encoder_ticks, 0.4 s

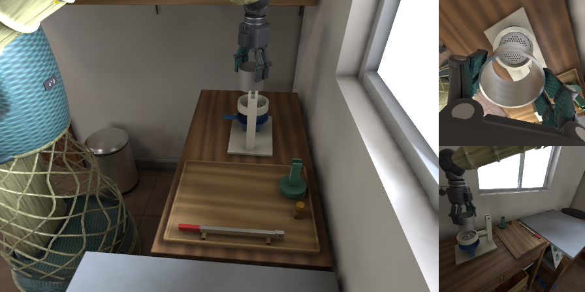R joints 120 4 56 77 130 71 12, 804 139 239, -2 -1 -100, 70 -72 -1, 82. Torso joints 575. Base. Camera 812 -773 655, -10 78 -62, 99 11 -2
3418,2094,2680,2924,3524,2860,2184,82,575,0,0,2048

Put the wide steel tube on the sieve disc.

3388,2074,2661,2907,3514,2827,2184,73,576,0,0,2048
